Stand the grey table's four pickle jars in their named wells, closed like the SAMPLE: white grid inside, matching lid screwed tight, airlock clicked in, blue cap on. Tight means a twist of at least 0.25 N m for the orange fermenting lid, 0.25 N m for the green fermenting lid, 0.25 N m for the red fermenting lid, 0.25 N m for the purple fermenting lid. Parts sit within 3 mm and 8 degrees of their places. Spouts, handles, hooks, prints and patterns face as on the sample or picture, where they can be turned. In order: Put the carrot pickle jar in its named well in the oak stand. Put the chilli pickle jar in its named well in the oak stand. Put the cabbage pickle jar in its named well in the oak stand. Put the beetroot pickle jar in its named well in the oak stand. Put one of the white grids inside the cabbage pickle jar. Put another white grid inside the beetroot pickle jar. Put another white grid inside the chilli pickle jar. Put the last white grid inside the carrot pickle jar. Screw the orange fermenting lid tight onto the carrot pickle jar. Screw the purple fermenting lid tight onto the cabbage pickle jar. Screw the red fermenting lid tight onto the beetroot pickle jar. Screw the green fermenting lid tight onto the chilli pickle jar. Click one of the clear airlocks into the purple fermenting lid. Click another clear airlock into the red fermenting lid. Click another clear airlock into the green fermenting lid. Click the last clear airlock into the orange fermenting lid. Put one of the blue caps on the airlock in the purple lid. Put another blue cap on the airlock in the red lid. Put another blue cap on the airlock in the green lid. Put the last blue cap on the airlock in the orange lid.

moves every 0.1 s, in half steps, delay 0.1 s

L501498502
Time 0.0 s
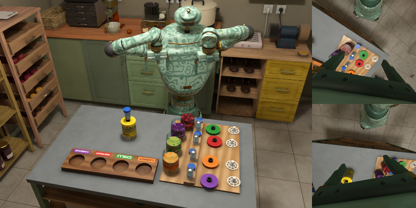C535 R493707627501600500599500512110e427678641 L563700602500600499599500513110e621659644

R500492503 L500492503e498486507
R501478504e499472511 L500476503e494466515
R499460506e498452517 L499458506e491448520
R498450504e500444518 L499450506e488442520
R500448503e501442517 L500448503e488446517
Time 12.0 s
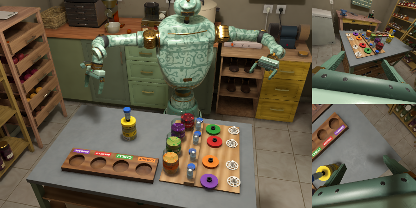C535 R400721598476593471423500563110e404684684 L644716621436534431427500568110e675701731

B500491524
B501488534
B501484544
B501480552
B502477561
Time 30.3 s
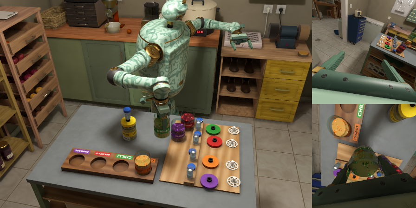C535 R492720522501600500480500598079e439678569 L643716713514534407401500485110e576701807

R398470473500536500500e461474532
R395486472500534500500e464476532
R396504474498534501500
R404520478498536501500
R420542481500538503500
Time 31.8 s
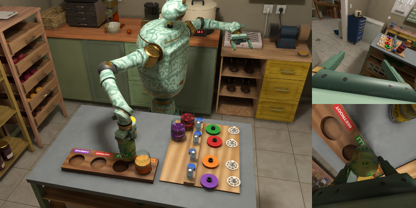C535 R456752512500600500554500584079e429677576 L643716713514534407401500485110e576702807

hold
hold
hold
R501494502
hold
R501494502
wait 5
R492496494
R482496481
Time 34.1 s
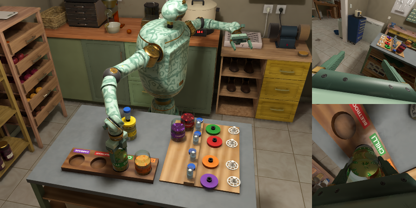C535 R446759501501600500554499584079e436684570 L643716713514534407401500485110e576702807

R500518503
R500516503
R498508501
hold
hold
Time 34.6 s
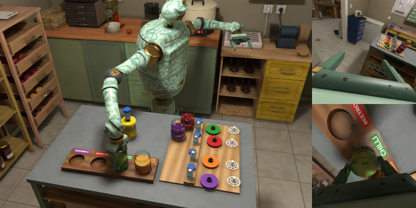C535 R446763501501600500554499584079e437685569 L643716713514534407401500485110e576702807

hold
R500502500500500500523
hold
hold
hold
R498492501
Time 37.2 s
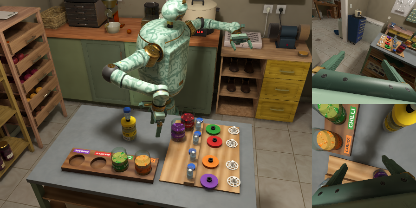C535 R495743538484598493465501594102e437680570 L643716713514534407401500485110e576702807

R569500550499464506500
R569500550499464506500
R568502548497464505500
R568504548497464505500
R566504549497466505500
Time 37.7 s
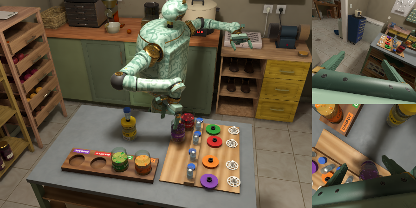C535 R513744551482597485436500577102e449689562 L643716713514534407401500485110e576702807

R557502541498470504500e558528479
R543502530498478504500
R524500517498488501500
R509502508
hold
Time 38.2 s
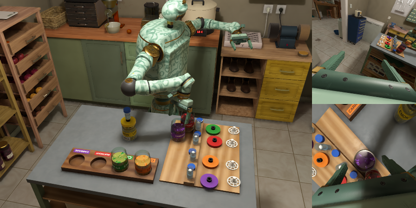C535 R521744556482596480426500567102e459694559 L643716713514534407401500485110e576702807

hold
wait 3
R497500500
hold
R497498500
hold
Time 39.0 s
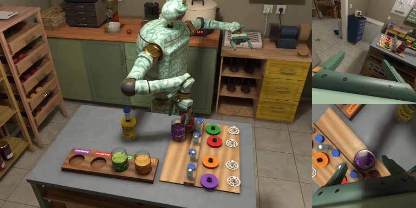C535 R521744556482597481426500568102e458693559 L643716713514534407401500485110e576702807

hold
R500500500
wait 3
R499512498
R497528497
R496546495500498500500
R498558494
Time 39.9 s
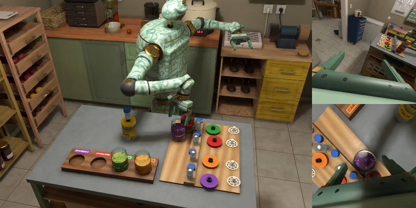C535 R521748556482597481426500568102e458695559 L643716713514534407401500485110e576702807

R497560497
R497554500
R498538501
R500522500
hold
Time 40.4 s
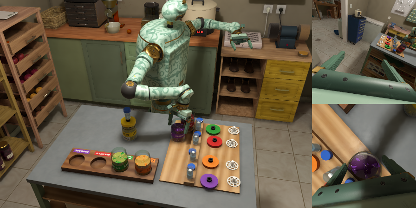C535 R520762555482597481426500567102e459698560 L643716713514534407401500485110e576702807

hold
hold
R498500501502500499460
R498500501502500499460
R500500500500500500460
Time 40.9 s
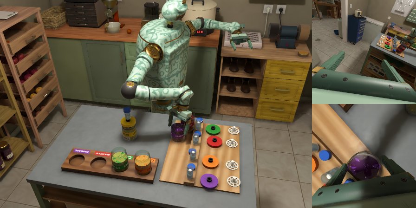C535 R520762555483597481426500567079e458698560 L643716713514534407401500485110e576702807

R500498500500500500490
R500498500500500500490
R500498500500500500490
hold
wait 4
R500492500
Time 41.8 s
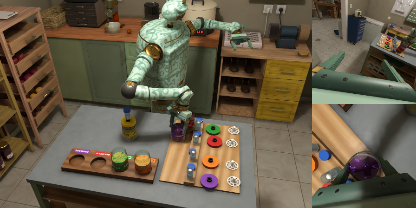C535 R520762555483597481426500567080e458698560 L643716713514534407401500485110e576702807

R500486500
R500476500
R497470500
R482456494
R462448485500502500500
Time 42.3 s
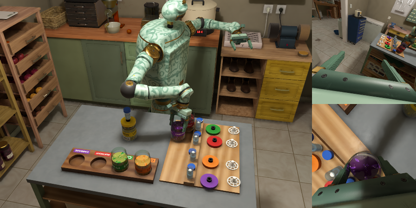C535 R518755554483597481426500567080e456696560 L643716713514534407401500485110e576702807

R440440474
R425440466498504501500
R417438462498504501500
R416436463
R417438465498504501500
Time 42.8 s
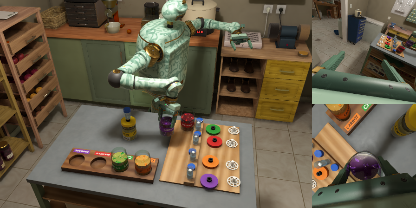C535 R500741546483597482427500569080e439681568 L643716713514534407401500485110e576702807

R416440463498504501500
R414444462500504500500e442470552
R411452461500504500500e451478551
R407460459498504501500
R405466459500504503500
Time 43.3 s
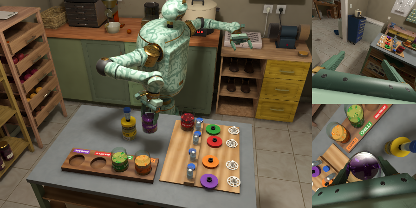C535 R477729536482597482430500571080e424673582 L643716713514534407401500485110e576702807

R405472459
R405480459498504501500e471504537
R402488459e476512530
R402494459498504501500e481514524
R401494457e486514517
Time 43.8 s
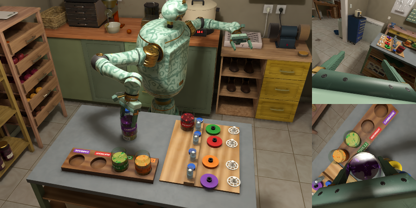C535 R451725525481597483432500573080e417674591 L643716713514534407401500485110e576702807

R403494458500504500500e490516510
R403496458500504500500e495516504
R402498456498504501500e499518496
R403502458500504503500e504520489
R405510459500504503500
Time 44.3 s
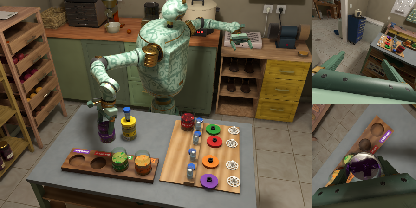C535 R425726513481597484435500576080e416678592 L643716713514534407401500485110e576701807

R409524461
R416540463498504501500
R425556466
R435570471498504501500
R447576476
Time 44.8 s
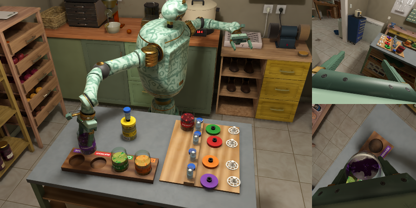C535 R403739504480597484437500578080e420685585 L643716713514534407401500485110e576702807

R459572482500502503500
R476552486501502502500
R488532492
R498512494
hold
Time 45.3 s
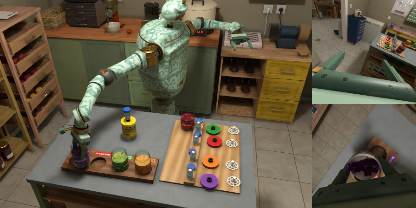C535 R396753501479597485438499579080e426690579 L643716713514534407401500485110e576702807

R503494500
hold
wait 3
R503496500
hold
R503496500
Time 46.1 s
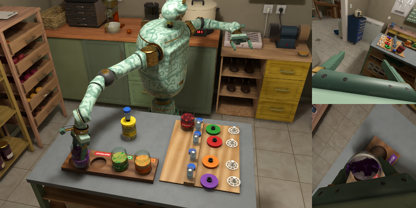C535 R397753501479597485438499579080e426690579 L643716713514534407401500485110e576702807

hold
hold
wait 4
R490496510
R479498522499500498500
R464500538
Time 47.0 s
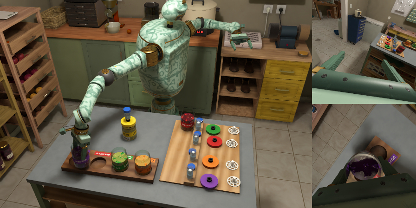C535 R396753502479597485438499579080e424690581 L643716713514534407401500485110e576702807

R453502546497500497500
R456504541
R470506530
R484510515
R492512509
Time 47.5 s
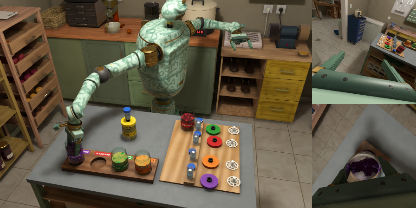C535 R386755511481597483438502579080e418691589 L642716713514534407401500485110e576702807

R497512505
R500514503
R500518500
R500520500
R500520500
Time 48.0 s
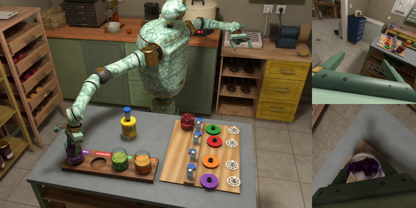C535 R385760511481597483438502579080e418694588 L643716713514534407401500485110e576702807

R501518502
R501510502
hold
hold
hold
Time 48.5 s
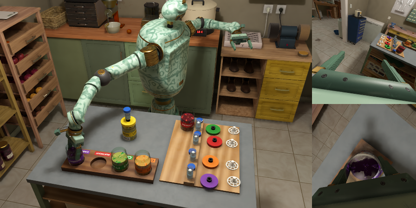C535 R385764511481597483438501579080e419695588 L643716713514534407401500485110e576701807

R498502501500500500523
hold
hold
hold
R500492500
R500480500
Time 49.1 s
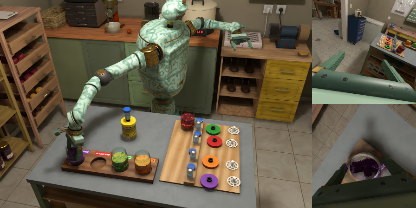C535 R385764511481597483438501579103e419695588 L643716713514534407401500485110e576702807

R500460500
R501440502
R512430505e484476518
R530432512e479472525
R555450520503494500500
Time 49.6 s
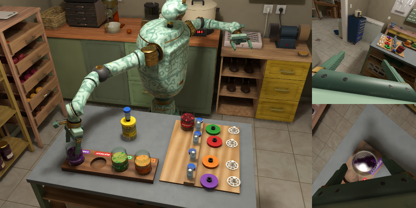C535 R388749513481597483438501579103e415688592 L643716713514534407401500485110e576701807

R581476527506484498500
R599492533507480496500
R604498536506482495500
R606498538505482496500
R604500539505482496500e492488519
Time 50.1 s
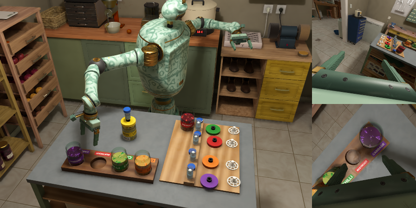C535 R412745521484598485427499568103e411682600 L643716713514534407401500485110e576701807

R606500538506484495500e498490507
R604498536506484495500e502490499
R604498536505484496500e503488495
R604500536505484496500e507488489
R607500536506484495500e510490481
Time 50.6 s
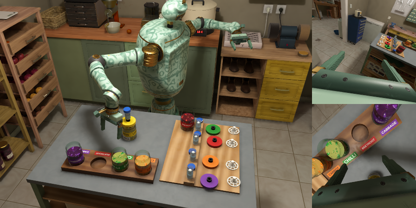C535 R439744530489598486418499557103e411679601 L643716713514534407401500485110e576702807

R606500538506484495500e512490477
R606498538505484496500e514490473
R606498538505484496500e521498462
R604498536505484496500
R604498536506484495500
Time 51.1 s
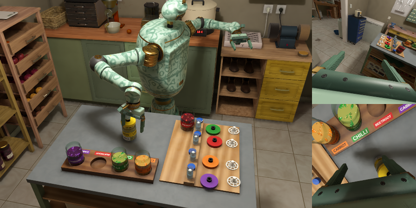C535 R469744541493599489410499543103e416677592 L643716713514534407401500485110e576701807

R600498537505484496500
R603498537505484496500
R603498540505484496500e547514444
R601500544505484496500e550522444
R598500547505484496500
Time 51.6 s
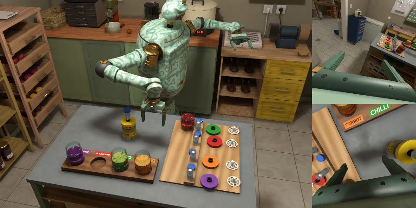C535 R493743550497600492405499531103e427680578 L643716713514534407401500485110e576701807

R595500549505484496500
R593502553506484498500
R591502557506484498500
R588504560506484498500
R586504564504484499500
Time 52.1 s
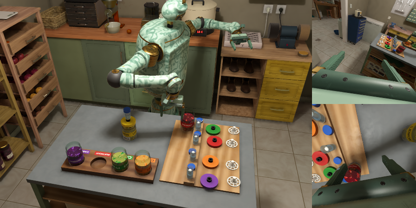C535 R518744564499600496401500516103e446686564 L643716713514534407401500485110e576701807

R582504562504484499500
R577504559504486499500
R563502549504488499500
R543500534503492497500
R524498519
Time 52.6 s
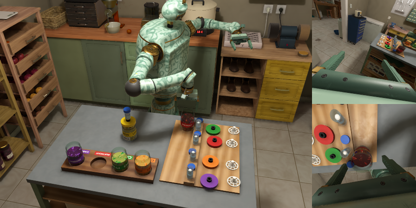C535 R536744578500600499400500504103e466694557 L643716713514534407401500485110e576701807

hold
R501500502
hold
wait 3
R497500500
hold
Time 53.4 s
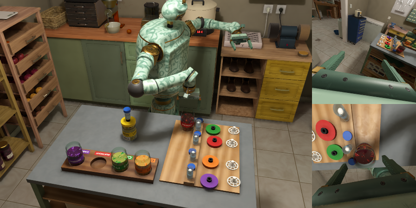C535 R537744579500600499400500505103e468694557 L643716713514534407401500485110e576701807

R497498500
hold
hold
R500500500
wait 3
R500512500
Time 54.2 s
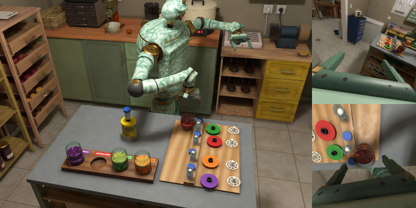C535 R536745579500600499400500505103e467694557 L643716713514534407401500485110e576701807

R500528500
R498546501501498502500
R498558501
R498560501
R498552501
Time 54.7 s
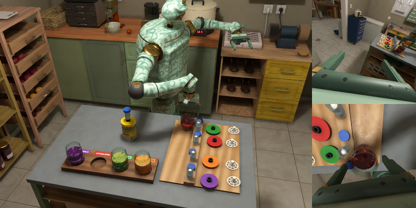C535 R536757579499600500400499504103e468699557 L643716713514534407401500485110e576701807

R498536501
R500522500e499500498
R500510500
hold
hold
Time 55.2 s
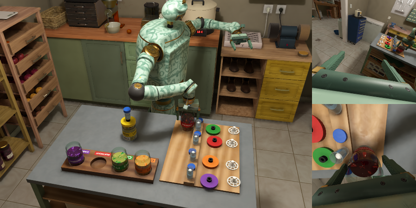C535 R536762579500600500400500504103e468700557 L643716713514534407401500485110e576702807

R498498501502500499460
R500498500502500499460
R500500500500500500460
R500500500499500498490
R500500500500500500490
R500500500500500500490
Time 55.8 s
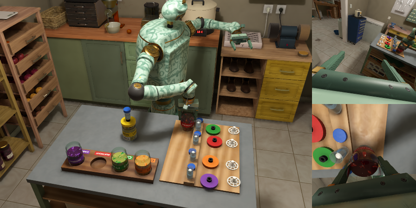C535 R536762579500600500400500504079e468700558 L643716713514534407401500485110e576702807

hold
hold
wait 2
R500494500
R500486500
R500476500
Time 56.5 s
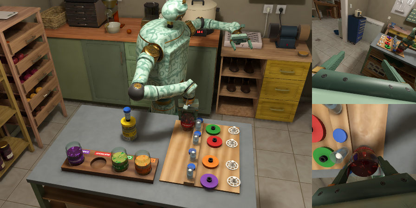C535 R536762579500600500400500504079e467699557 L643716713514534407401500485110e576702807

R497470500500502500500
R484462490500510500500
R468462477500520500500
R452468464499528498500
R442476457498534501500
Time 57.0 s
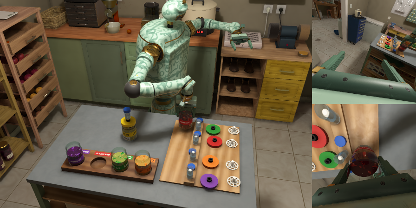C535 R529753573501600500402501520079e460694559 L643716713514534407401500485110e576702807

R436478454498538501500
R434478454498538501500
R434478454500538500500
R435478455500536500500
R435478455498538501500
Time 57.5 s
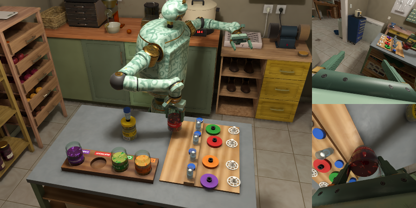C535 R514749562500600501413500549079e442685566 L643716713514534407401500485110e576702807

R433480456498538501500
R433482459498538501500
R431484460500538500500
R430486462500538500500e459480539
R428488463498536501500e465486536
